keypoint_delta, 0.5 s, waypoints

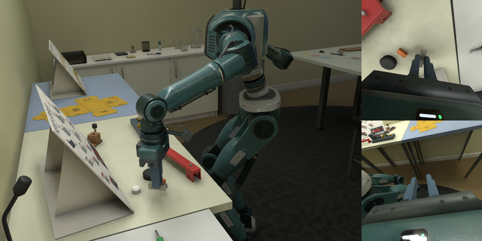R 242 399 1856, -76 47 -45, -52 0 86, 25. L -82 476 758, 1 100 0, -24 0 -97, 12. Base. Camera 524, -1 37 93, 100 4 0

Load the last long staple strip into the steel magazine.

R500500500 L480409609495500506506500492 B500500500
